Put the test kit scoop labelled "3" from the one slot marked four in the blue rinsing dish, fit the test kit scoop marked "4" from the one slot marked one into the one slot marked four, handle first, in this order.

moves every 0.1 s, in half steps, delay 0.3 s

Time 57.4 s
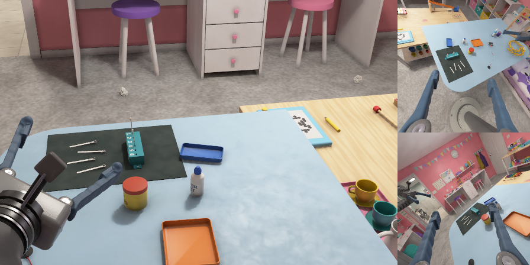C532 R458599396516507598589542483124e365589324 L396577503559573466462489408124e321550598

hold
Re502486494
Re505464486
Re509442481
Re513432479
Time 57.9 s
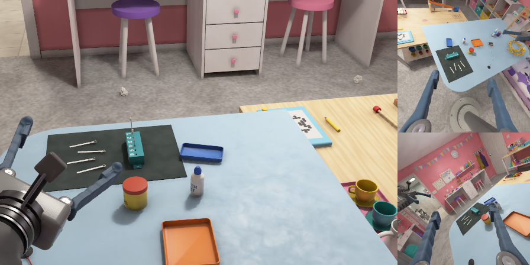C532 R458599396516507598589542483124e365589324 L396577503559573466462489408124e321550598

Re515430481
Re517430485
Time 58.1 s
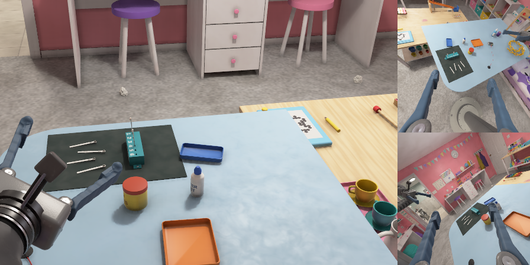C532 R458599396516507598589542483124e365586323 L396577503559573466462489408124e321550598

Re519430489
Re520434493
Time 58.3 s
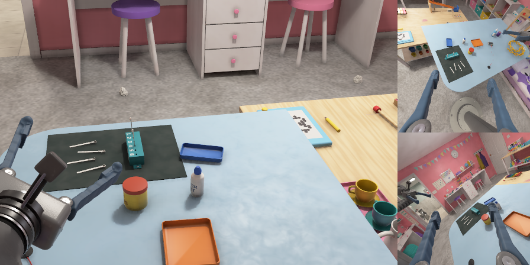C532 R458599396516507599589542483124e366581321 L396577503559573466462489408124e321550598

R500500500e520440497
Re518448499
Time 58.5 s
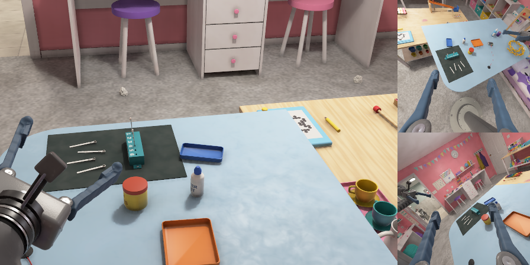C532 R458599396516507598589542483124e367575320 L396577503559573466462489408124e321550598

Re516458501
Re514466503
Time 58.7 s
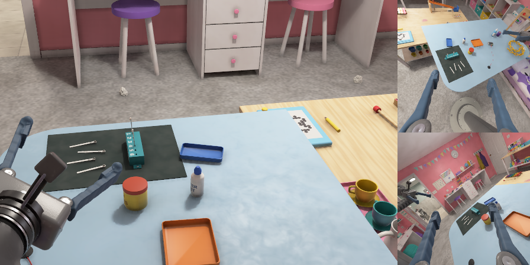C532 R458599396516507599589542483124e369569319 L396577503559573466462489408124e321550598

hold
Re508482502
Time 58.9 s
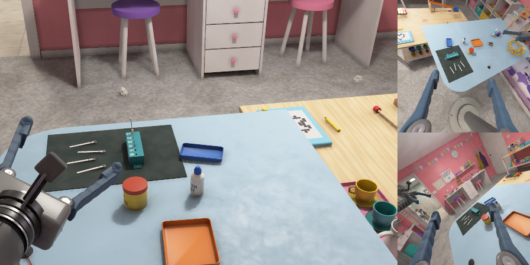C532 R458599396516507598589542483124e370565319 L396577503559573466462489408124e321550598

hold
hold
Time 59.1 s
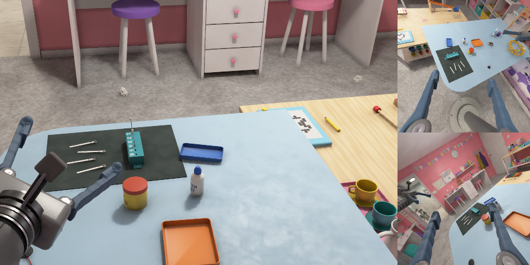C532 R458599396516507598589542483124e372562319 L396577503559573466462489408124e321550598

Re504488502
hold
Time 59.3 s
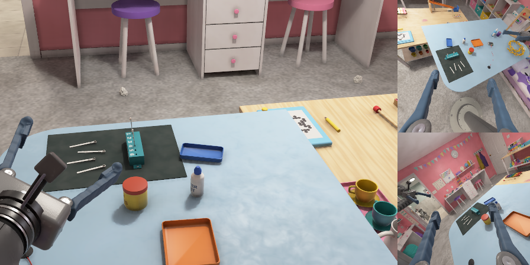C532 R458599396516507598589542483124e372560319 L396577503559573466462489408124e321550598

hold
hold
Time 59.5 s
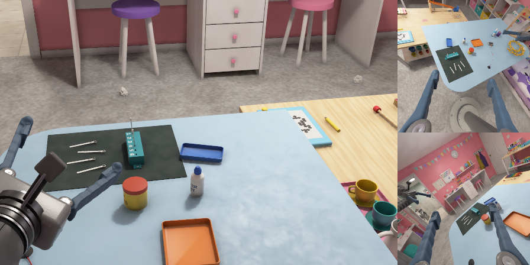C532 R458599396516507598589542483124e373559319 L396577503559573466462489408124e321550598

hold
Re504492502
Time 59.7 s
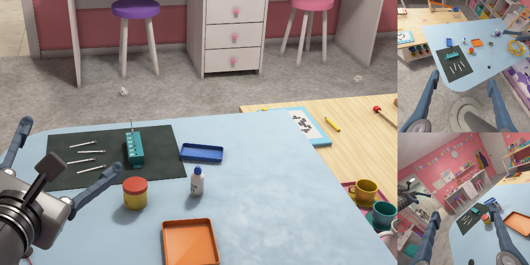C532 R458599396516507598589541483124e373558320 L396577503559573466462489408124e321550598

hold
hold
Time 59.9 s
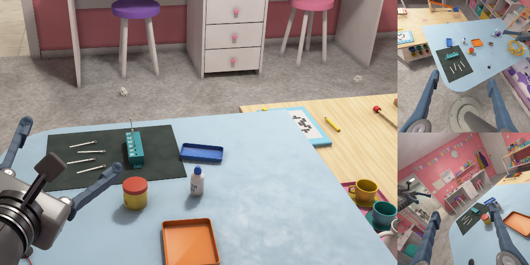C532 R458599396516507598589542483124e373558320 L396577503559573466462489408124e321550598

hold
hold
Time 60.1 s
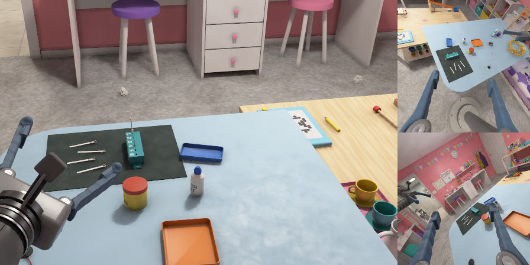C532 R458599396516507598589542483124e373558320 L396577503559573466462489408124e321550598

hold
hold
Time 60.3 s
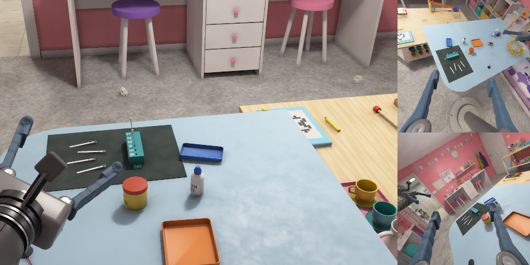C532 R458599396516507598589542483124e374557320 L396577503559573466462489408124e321550598

R499506514498502500460
R498514534496504502460
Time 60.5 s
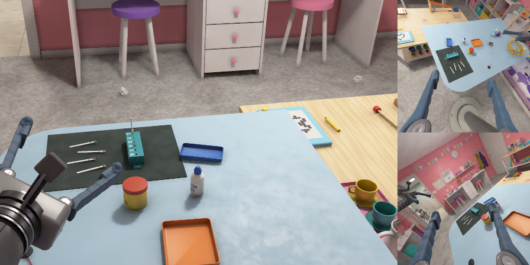C532 R458599396516507598589542483124e374557320 L396577503559573466462489408124e321550598

R498530568490510503460
R496544600486514505500e506494502
R494556624482518505460
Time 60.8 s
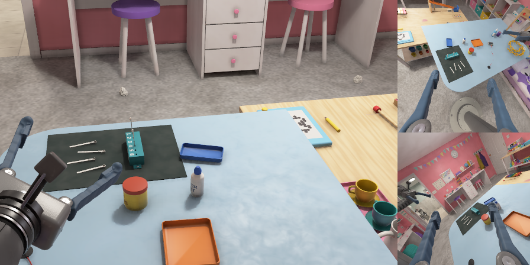C532 R458599396516507598589542482124e374557320 L396577503559573466462489408124e321550598

R493564644480522507460
R490574664477524509460
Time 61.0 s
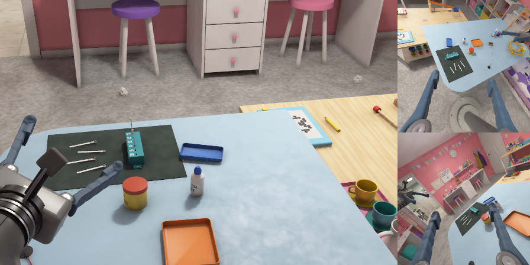C532 R458601401518509598589542480122e374557320 L396577503559573466462489408124e321550598

R488574662475524509460
R491568644473528508478
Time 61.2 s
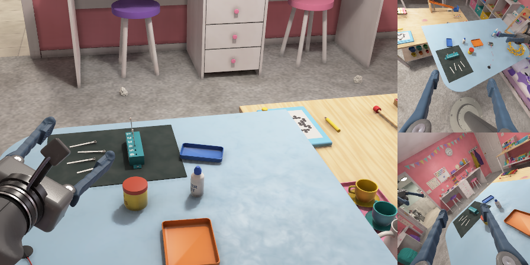C532 R458604408521513597587542475082e374557320 L396577503559573466462489408124e321550598

R494564636469532510500
R494560626463538514500
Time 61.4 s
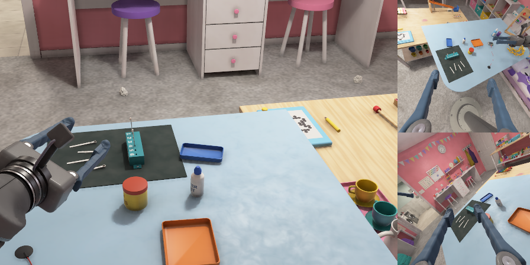C532 R457610422527519594584542467042e377559322 L396577503559573466462489408124e321550598

R495556616457544515500e593508578
R495552608453548515500
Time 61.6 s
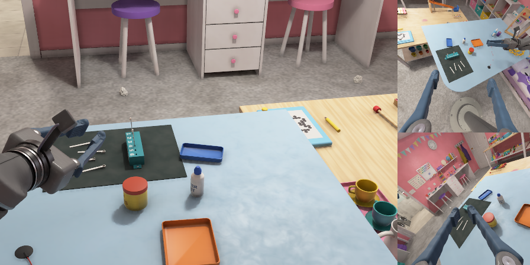C532 R457616435533526591581541458020e381561324 L396577503559573466462489408124e321550598

R492556604449548515500
R492556604449550517500
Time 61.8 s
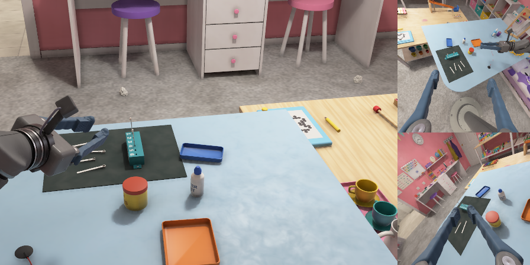C532 R456622446541536584574540447020e386564329 L396577503559573466462489408124e321550598

R491556606447550517500
R491554606449550515500
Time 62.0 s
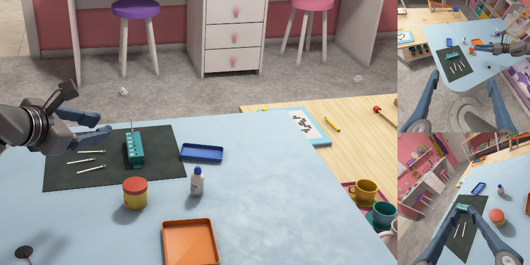C532 R456626456550548573565536432020e395564336 L396577503559573466462489408124e321550598

R490550602451548515500
R489538583459538512500
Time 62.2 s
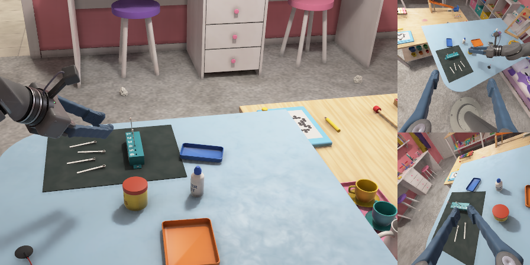C532 R456631464556560558553528420020e405567348 L396577503559573467462489408124e321550598

R490526564469528508500
R494514538482518505500
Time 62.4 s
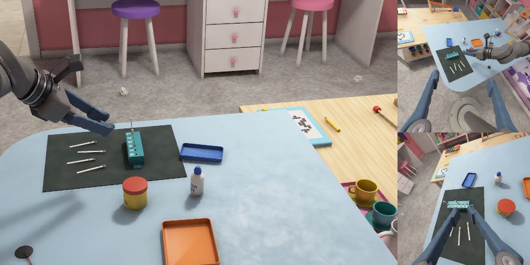C532 R456635473560570540540518410020e414569366 L396577503559573467462489408124e321550598

hold
hold
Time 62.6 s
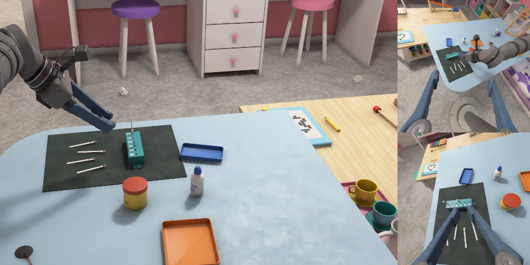C532 R455639481561576523528507404020e420570384 L396577503559573467462489408124e321550598

hold
hold
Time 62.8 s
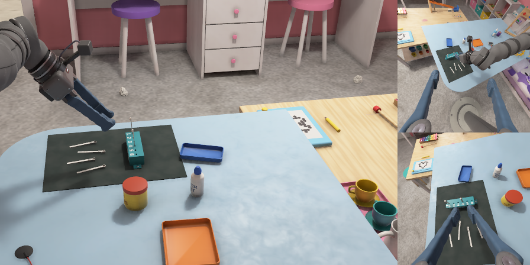C532 R454641485561578514522501402020e421571394 L396577503559573467462489408124e321550598

R510512503
R524524505
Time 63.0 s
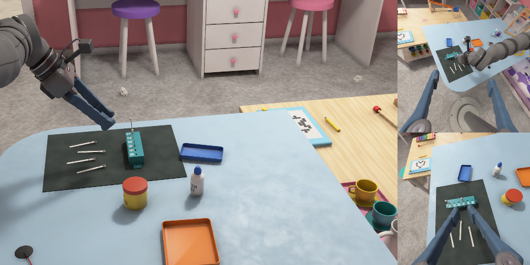C532 R454641485561579512520500402020e421571396 L396577503559573466462489408124e321550598

R543542511500498500500e497512512
R555554513
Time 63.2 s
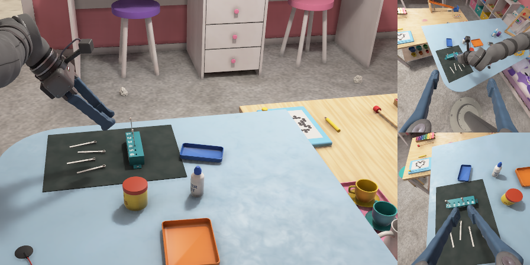C532 R454641486561579512520500402020e421571396 L396577503559573466462489408124e321550598

R555556513
R547550511
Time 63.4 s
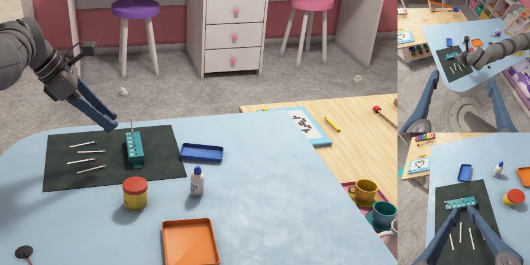C532 R456643486560579512520500402020e421572397 L396577503559573466462489408124e321550598

R536538508
R526526506
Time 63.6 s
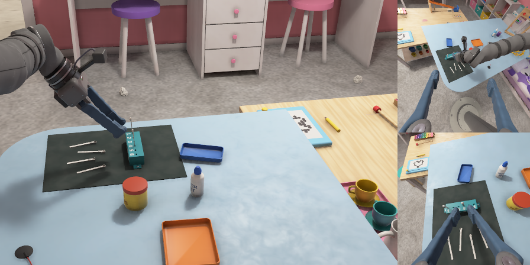C532 R461648487560579512520500402020e421573398 L396577503559573466462489408124e321550598

R514516503
hold
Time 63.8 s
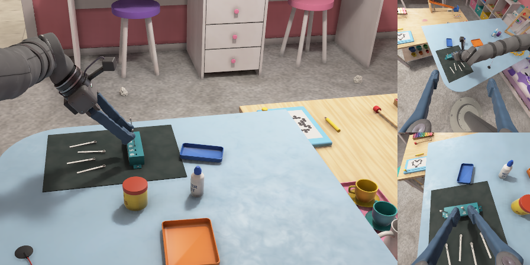C532 R465652488560579512521500402020e420575400 L396577503559573466462489408124e321550598

hold
hold
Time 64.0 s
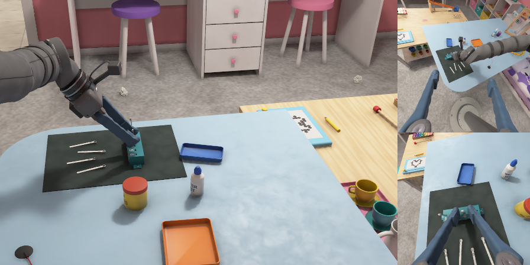C532 R467654489560579512521500402020e420576402 L396577503559573466462489408124e321550598

R502500500500500500480
hold
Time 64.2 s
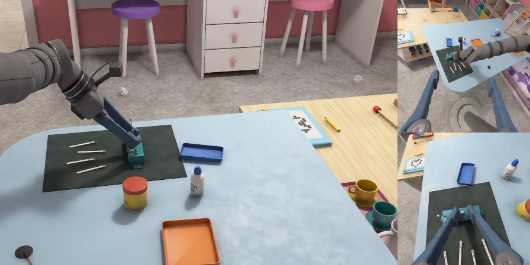C532 R468655489561579513521500402020e420577402 L396577503559573466462489408124e321550598

R500500500
hold
hold
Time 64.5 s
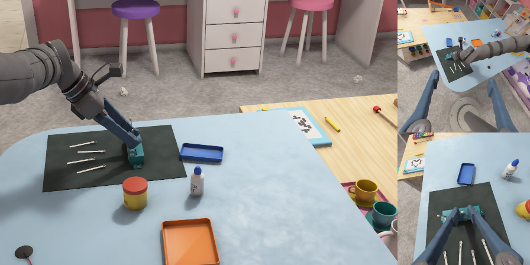C532 R468655489561579513521500402020e420577402 L396577503559573466462489408124e321550598

hold
hold
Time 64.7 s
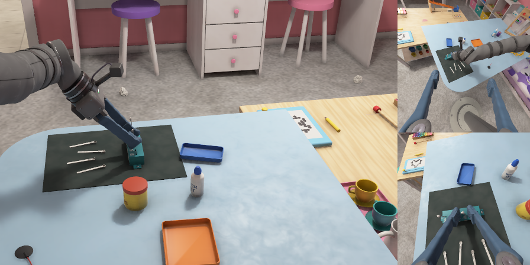C532 R468655489561579513521500402009e420577402 L396577503559573466462489408124e321550598

hold
R500486500
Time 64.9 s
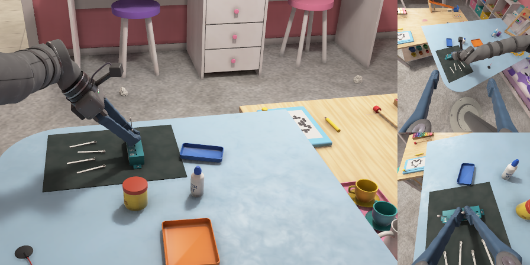C532 R468655489561579513521500402003e420577402 L396577503559573466462489408124e321550598

R500470500
R500450500
R508440500
R542448503500502496500
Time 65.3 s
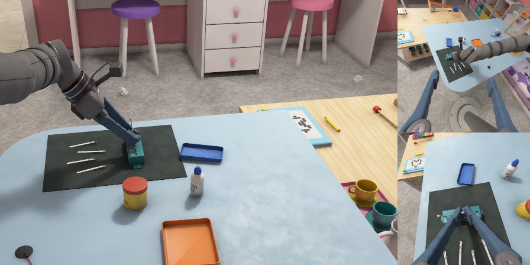C532 R468655489561579513521500402003e420577402 L396577503559573466462489408124e321550598

R580466505500506492500
R610486507503508488500
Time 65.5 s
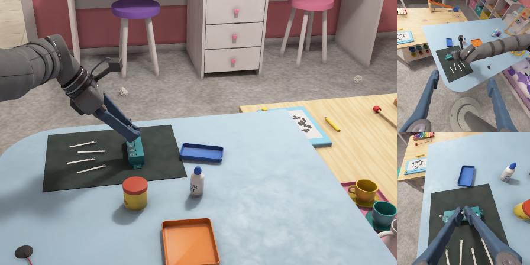C532 R468651489561579513521500402003e420575401 L396577503559573466462489408124e321550598

R626498508503510486500
R632506506503510484500
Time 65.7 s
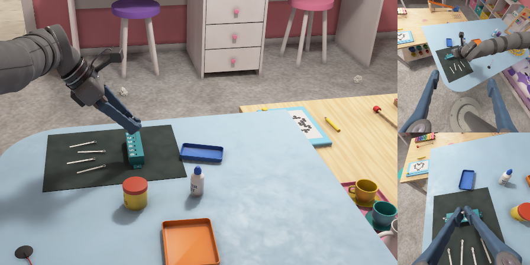C532 R470646489561578513521500402003e421572401 L396577503559573466462489408124e321550598

R634510506503510484500
R628514506503508484500
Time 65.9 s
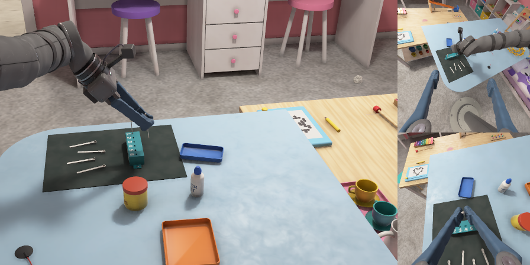C532 R478644489563577511518499402003e421572403 L396577503559573466462489408124e321550598

R618518505503508484500
R594520504503506486500
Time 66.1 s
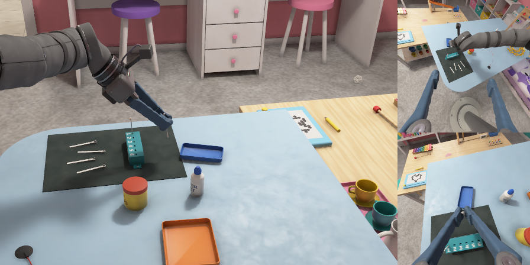C532 R489645490566574510515500401003e420573408 L396577503559573467462489408124e321550598

R568518504
R538512502500502494500
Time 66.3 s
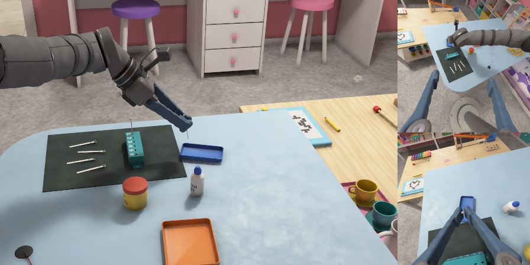C532 R500646491569572508512500401003e419574414 L396577503559573467462489408124e321550598

hold
hold
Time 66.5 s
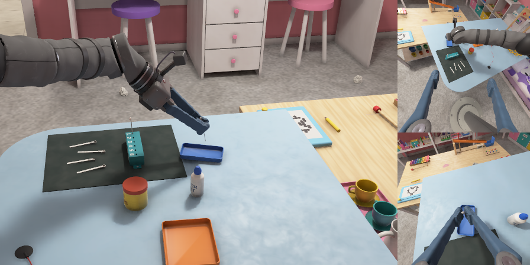C532 R509647491572569507510500400003e418576421 L396577503559573467462489408124e321550598

hold
hold
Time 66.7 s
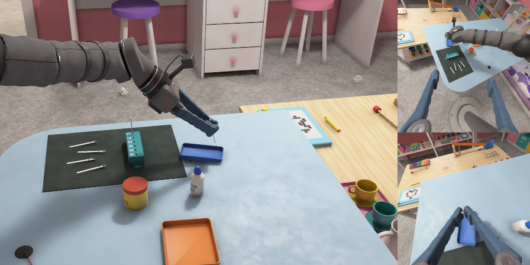C532 R513648491573567507509500400003e416578425 L396577503559573467462489408124e321550598

hold
hold
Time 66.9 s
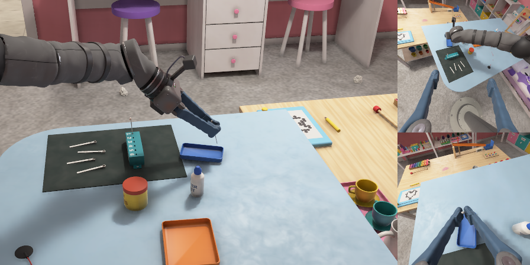C532 R514649491574567507509500400003e416578426 L396577503559573466462489408124e321550598

R498514500
R494528502
R492536502
R492536500
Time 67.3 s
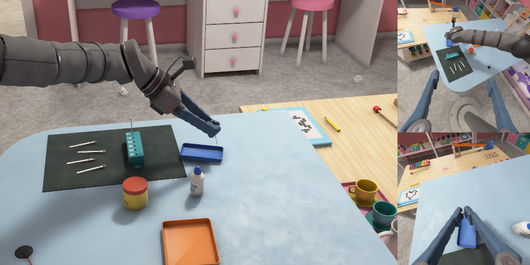C532 R514649491574567507509500400003e416578426 L396577503559573466462489408124e321550598

R484530499500500502500
R476524497500500506500
